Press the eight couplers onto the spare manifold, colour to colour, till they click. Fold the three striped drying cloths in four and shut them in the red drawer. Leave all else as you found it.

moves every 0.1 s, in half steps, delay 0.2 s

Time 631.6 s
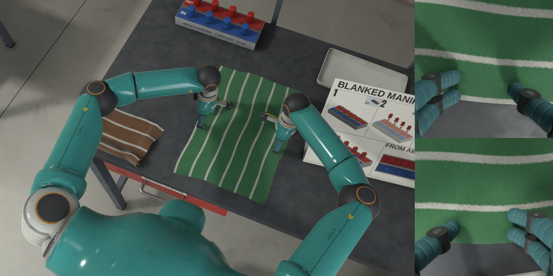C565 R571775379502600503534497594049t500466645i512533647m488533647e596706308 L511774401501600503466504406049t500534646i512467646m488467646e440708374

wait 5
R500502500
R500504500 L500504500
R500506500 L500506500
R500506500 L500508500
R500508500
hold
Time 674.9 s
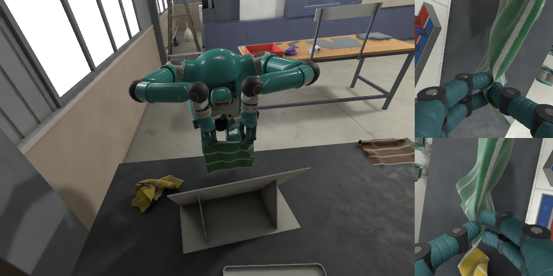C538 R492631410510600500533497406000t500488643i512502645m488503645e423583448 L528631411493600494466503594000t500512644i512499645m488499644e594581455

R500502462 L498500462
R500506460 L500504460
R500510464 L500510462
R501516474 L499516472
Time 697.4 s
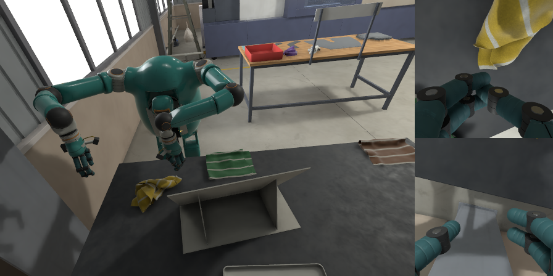C538 R368638394501600497533497406050t500466645i512533646m488533646e319583452 L453657408503600498417504555000t500499642i512500644m488502644e518592443

Lt500495497i500506497m500503498
Lt500494497i500507497m500504498
Lt500497498i500504498m500502499
Lt500495497i500506497m500503498
hold
Lt500494497i500507497m500504498
Lt500492495i500508496m500505497
hold
Lt500492496
Lt500490494i500509495m500507496
hold
Lt500491495i500508496m500506497
Lt500490494i500509495m500507496
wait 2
Lt500489493i500510495
Lm500508496
Lt500490495i500509496m500507497
Lt500502502i500497502m500494503
Lt500527510i500476508m500475508
Lt500559508i500448507m500440507
Lt500572503i500441504m500430503
Lt500554495i500449496
Lm500473494
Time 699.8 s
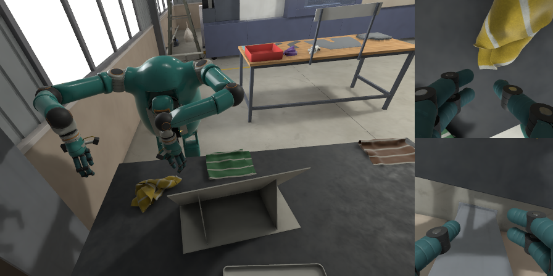C538 R368638394501600497533497406050t500466645i512533646m488533646e319583452 L453657408503600498417504555072t500547653i512459653m488455654e518592443

Li500482495m500487496
Lt500504498m500494497
hold
Lt500502499m500499499
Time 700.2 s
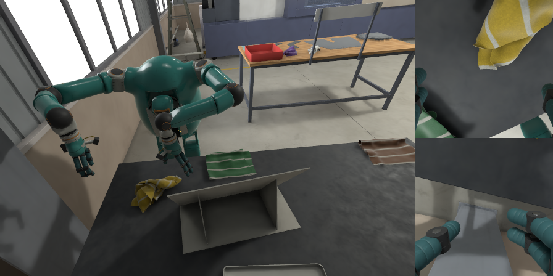C538 R368638394501600497533497406050t500466645i512533646m488533646e319583452 L453657408503600498417504555126t500573646i512428647m488427648e518592443

Lt500502500
hold
hold
hold
hold
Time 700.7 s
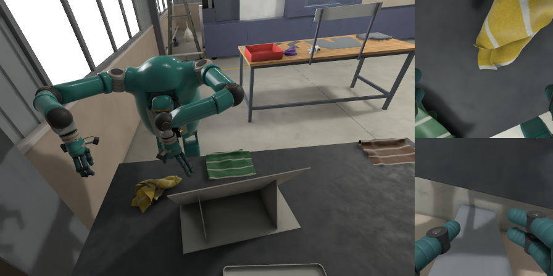C538 R368638394501600497533497406050t500466645i512533646m488533646e319583452 L453657408503600498417504555126t500575646i512426647m488426647e518592443

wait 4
L496502502500496500500t500495500i500505500m500505500
L492506504500492500500t500488500i500512500m500512500
L488510504502486500500m500512500
L486512503502480500500t500490499i500510499m500511499
L484514505500478500500t500493499i500510499m500511499
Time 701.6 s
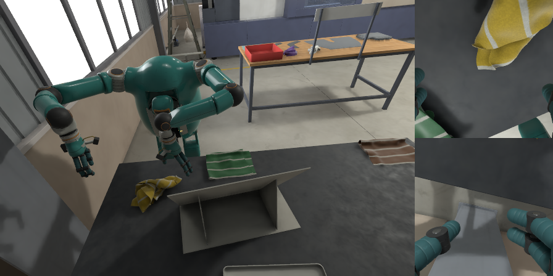C538 R368638394501600497533497406050t500466645i512533646m488533646e319583452 L452658409503600498414504552115t500567646i512435647m488435647e517593442

L484514505500478500500t500494500i500510500m500511500
L488510506500484500500t500494500i500511500m500512500
L492506504500488500500t500493500i500512500m500513500
L496504502t500492500i500511500m500512500
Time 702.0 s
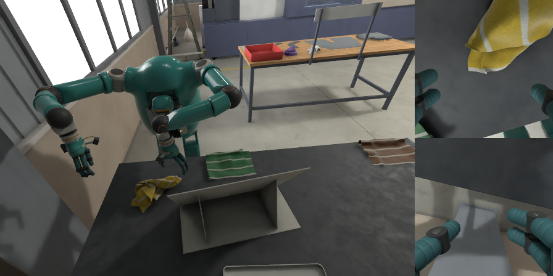C538 R368638394501600497533497406050t500466645i512533646m488533646e319583452 L448661410503600499407503537094t500558646i512447647m488448646e514595441

L498502500t500492500i500512500m500512500
Lt500491500i500512500m500512500
Lt500491500i500512500m500505500
Lt500491500i500505500m500505500
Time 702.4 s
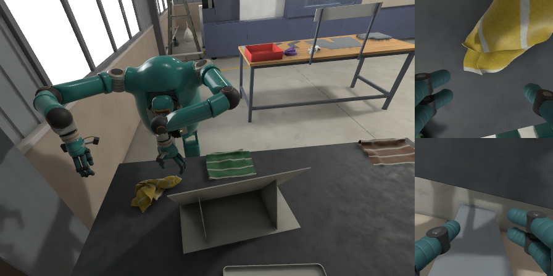C538 R368638394501600497533497406050t500466645i512533646m488533646e319583452 L448661410503600499406503534071t500549646i512460647m488462647e514595441

Lt500491500i500504500m500504500
Lt500488500i500502500
Lt500494499i500507499m500506499
Lt500497500i500501500m500501500
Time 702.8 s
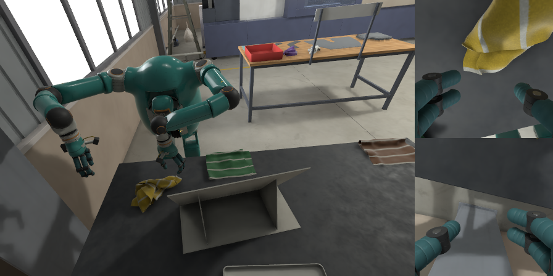C538 R368638394501600497533497406050t500466645i512533646m488533646e319583452 L448661410503600499406503534053t500539646i512468647m488469647e514595441

L500502500t500495499i500504499m500504499
L500506500t500498500i500498500m500498500
L500510498t500498500
L498516496500498500500m500498501
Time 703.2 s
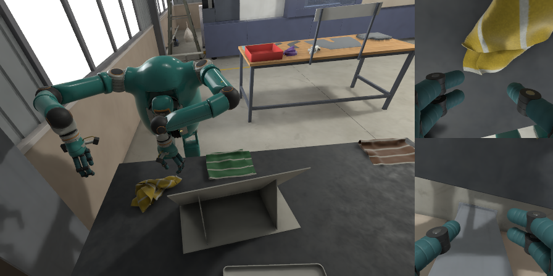C538 R368638394501600497533497406050t500466645i512533646m488533646e319583452 L448662410503600499406503534042t500532645i512472646m488472646e514596441

L498522494
L498526494
L498524494
L496522492
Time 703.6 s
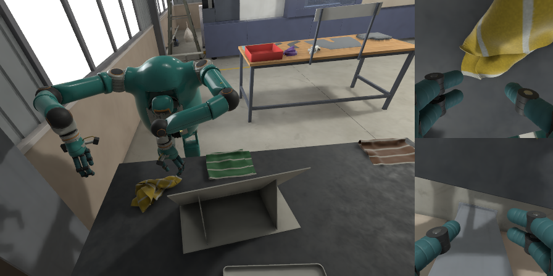C538 R368638394501600497533497406050t500466645i512533646m488533646e319583452 L447666409503600499406503533044t500531645i512470646m488470647e513598441

L494520490
L494520488
L497518486
L496514488
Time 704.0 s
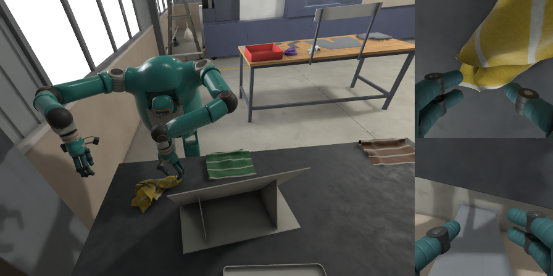C538 R368638394501600497533497406050t500466645i512533646m488533646e319583452 L446670407503600499406503533044t500531645i512470646m488470647e510601441

L496510492
L498506496
hold
hold
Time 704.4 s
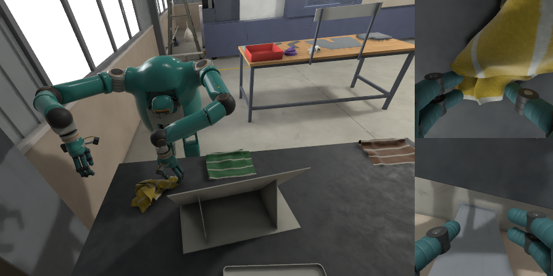C538 R368638394501600497533497406050t500466645i512533646m488533646e319583452 L446673405503600499406503533044t500531645i512470646m488470647e509602440

hold
L500502500
L500504500
L500506500
L500508500
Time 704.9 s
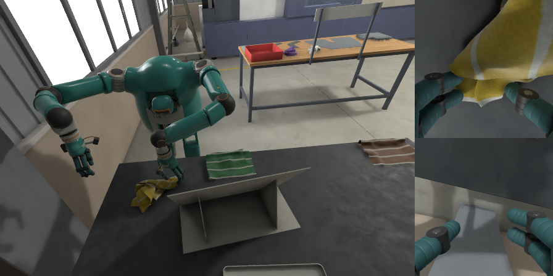C538 R368638394501600497533497406050t500466645i512533646m488533646e319583452 L446674405503600499406503533044t500531645i512470646m488470647e509602440

L500508500
hold
Lt500500501
hold
hold
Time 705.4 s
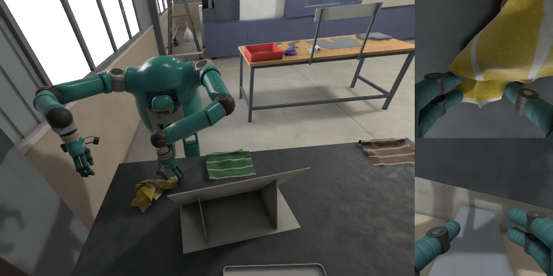C538 R368638394501600497533497406050t500466645i512533646m488533646e319583452 L446674405503600499406503533043t500530645i512470646m488470647e509602440

Lt500495500i500504500m500505500
L502506500
Lt500495500i500504500m500505500
Lt500495500i500504500m500505500
Lt500495500i500504500m500505500
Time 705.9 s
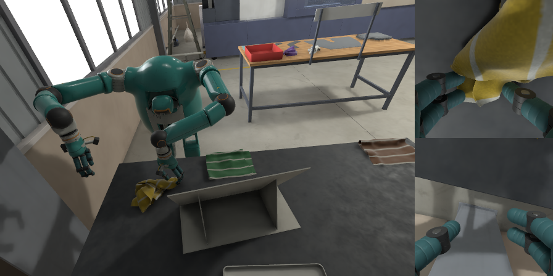C538 R368638394501600497533497406050t500466645i512533646m488533646e319583452 L445674405503600499406503533037t500527645i512473646m488474647e509602440

L502504500t500495500i500504500m500505500
Lt500495500i500504500m500505500
L502506500t500495500i500504500m500505500
Lt500495500i500504500m500505500
